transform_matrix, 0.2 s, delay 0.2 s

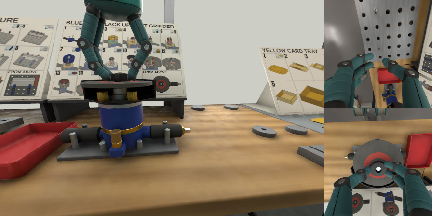R 424 45 154, -1 2 -100, 0 100 2, 28, tips 0 -23 145, 12 22 146, -12 22 146. L 372 452 195, 0 0 -100, 98 -17 0, 19, tips 0 19 145, 12 -18 146, -12 -18 147. Base. Head -6 16. Camera 190 -10 148, 96 -10 -27, -11 -99 0
right matrix: -1.000 -0.004 -0.005 0.424 -0.004 1.000 0.022 0.045 0.005 0.022 -1.000 0.154; gripper: 0.028; thumb: 0.000 -0.023 0.145; index: 0.012 0.022 0.146; middle: -0.012 0.022 0.146
left matrix: 0.173 0.985 0.004 0.372 0.985 -0.173 0.001 0.452 0.001 0.004 -1.000 0.195; gripper: 0.019; thumb: 0.000 0.019 0.145; index: 0.012 -0.018 0.146; middle: -0.012 -0.018 0.147
base: 0.000 0.000 0.000
head: -0.107 0.276

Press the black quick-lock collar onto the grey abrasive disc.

right matrix: -1.000 -0.004 -0.005 0.425 -0.004 1.000 0.023 0.044 0.005 0.023 -1.000 0.147; gripper: 0.013; thumb: 0.000 0.002 0.134; index: 0.012 0.001 0.139; middle: -0.012 0.001 0.138
left matrix: 0.173 0.985 0.004 0.372 0.985 -0.173 0.001 0.452 0.001 0.003 -1.000 0.195; thumb: 0.000 0.020 0.145; index: 0.012 -0.019 0.146
